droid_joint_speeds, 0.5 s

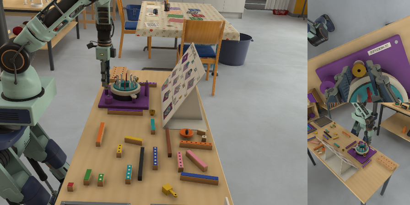R joints -9 46 60 115 -52 52 -74, 280 361 91, 0 0 -100, 14 99 0, 33. Torso joints 357. Base. Camera 497 -1003 686, 2 89 -46, 100 0 4

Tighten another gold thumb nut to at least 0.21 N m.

[0.16, 0.27, 0.31, 0.00, -0.29, 0.27, -1.76, 0.76, -0.002, 0.000, 0.000, 0.000]
